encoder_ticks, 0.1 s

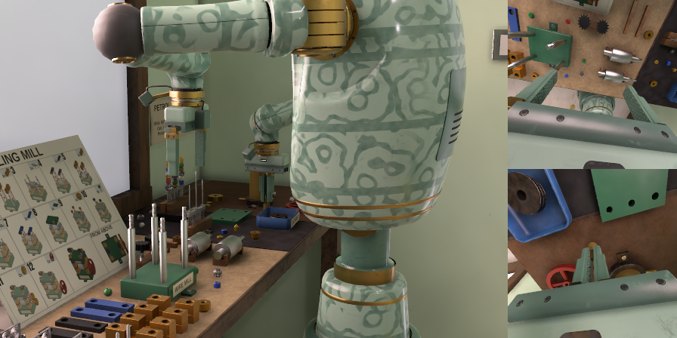R joints 28 63 -54 100 84 -84 147, 364 -387 44, 0 0 -100, 100 0 0, 6. L joints 92 35 -102 124 109 -96 120, 346 118 220, 1 1 -100, 2 -100 -1, 110. Torso joints 411. Base. Camera -320 1424 491, 36 -91 -19, -93 -37 1
2368,2770,1439,3188,3002,1093,3726,6,3090,2450,884,3463,3292,952,3417,110,411,0,0,2048

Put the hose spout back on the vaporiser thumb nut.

2397,2809,1451,3235,3061,1044,3750,0,3090,2450,884,3463,3291,952,3417,110,411,0,0,2048
